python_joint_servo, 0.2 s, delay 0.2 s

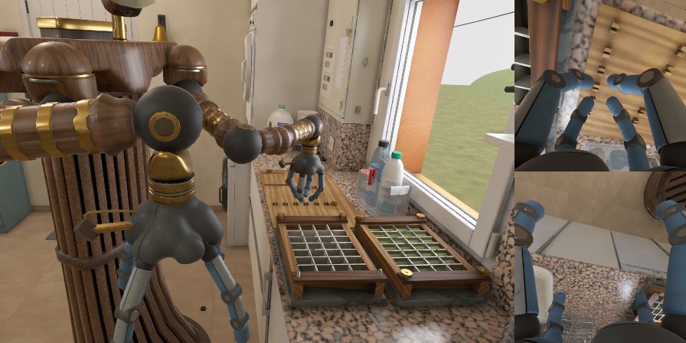R joints 74 96 -81 106 98 -97 -57, 616 -469 323, 0 0 -100, 0 100 0, 195, tips 0 -110 179, 109 0 179, 0 109 179, -109 0 179. L joints -38 82 97 124 -80 -88 -84, 523 409 136, -1 0 -100, -100 -4 1, 36, tips 0 28 179, 27 0 179, 0 -28 179, -28 1 179. Torso joints 426. Base. Camera 894 -789 697, -41 84 -35, 89 45 4
right.servo_j([1.286, 1.672, -1.419, 1.850, 1.707, -1.686, -0.991])
right.gripper.move(0.195)
right.move_thumb(0.000, -0.110, 0.179)
right.move_index(0.109, 0.000, 0.179)
right.move_middle(0.000, 0.109, 0.179)
right.move_ring(-0.109, 0.000, 0.179)
left.servo_j([-0.659, 1.439, 1.698, 2.162, -1.393, -1.544, -1.471])
left.gripper.move(0.036)
left.move_thumb(0.000, 0.028, 0.179)
left.move_index(0.027, 0.000, 0.179)
left.move_middle(0.000, -0.028, 0.179)
left.move_ring(-0.028, 0.001, 0.179)
torso.move(0.426)
base.move(0.000, 0.000, 0.000)

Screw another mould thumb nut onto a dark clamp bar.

right.servo_j([1.287, 1.672, -1.419, 1.849, 1.708, -1.686, -0.992])
left.servo_j([-0.406, 1.448, 1.697, 1.968, -1.404, -1.502, -0.991])
left.move_ring(-0.028, 0.000, 0.179)
